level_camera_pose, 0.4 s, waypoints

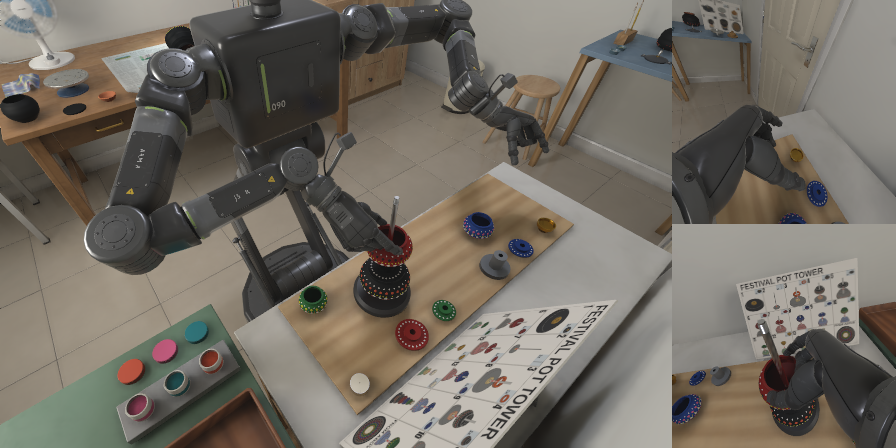R 102 522 457, 69 69 22, 30 0 -95, 42, tips 15 8 125, 15 85 126, 6 45 63, -10 43 56, -22 42 51. L 480 519 724, 34 67 -66, -89 0 -46, 64, tips 15 7 124, 15 -100 125, 6 -44 74, -10 -40 66, -21 -39 60. Base. Camera 1515, 0 73 68, 100 1 0
R526630364569569522530500405042t500500500i500500500m500500500r500500500l500500500 L620630431534567434411500454064t500500500i500500500m500500500r500500500l500500500 B500500500

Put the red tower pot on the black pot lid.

R525638364569569522530500405026t500514499i501486499 Lr500501499l500500499
